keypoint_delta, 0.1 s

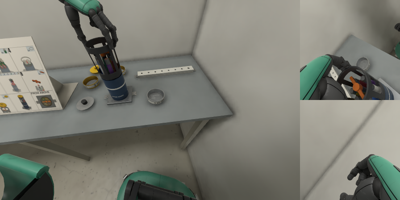R 176 -297 262, 13 82 56, 19 -58 80, 17, tips 15 24 124, 15 70 126, 6 43 74, -10 40 66, -22 39 60. L -174 133 346, -1 100 1, -98 -1 19, 80, tips 15 -1 125, 24 -96 125, 7 -96 125, -10 -43 56, -22 -42 51. Base. Head 13 38. Camera 388, -4 78 62, 100 5 0

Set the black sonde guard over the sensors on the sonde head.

R500500500499502497500497504t500500500i500500500m500500500r500500500l500500500 L500501500520501515481501486t500479500i498511501m500509500r500500500l500500500 B500500500
